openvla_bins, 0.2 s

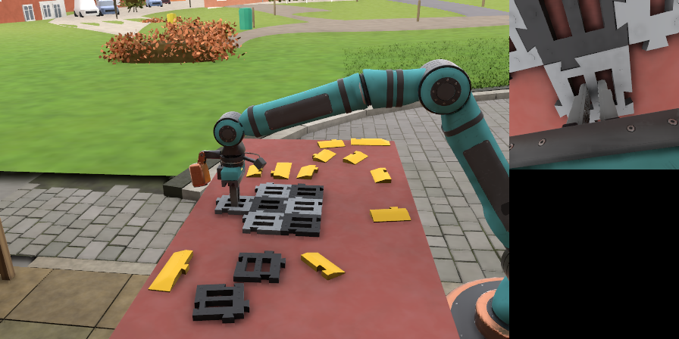R -56 97 1378, 4 93 36, -17 37 -92, 13. Base. Camera 1407, -4 -93 -37

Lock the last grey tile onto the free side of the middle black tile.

128 126 127 128 128 128 0 128 128 128
